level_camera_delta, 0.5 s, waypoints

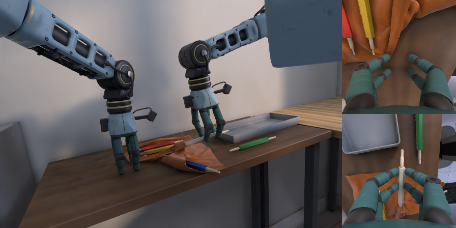R 92 168 536, 11 99 5, 29 1 -96, 10, tips 19 -7 130, 19 18 131, -19 18 131, -19 -8 130. L -135 201 464, -3 100 0, 37 1 -93, 34, tips 18 25 131, 19 -25 131, -19 -25 131, -19 25 131. Base. Camera 216, -2 18 98, 99 11 0

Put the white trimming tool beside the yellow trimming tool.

R500500500500500500490t500508496i500487495m500487495r500511495 L500485502500499499493t500498499i500503500m500503500r500497499 B500500500
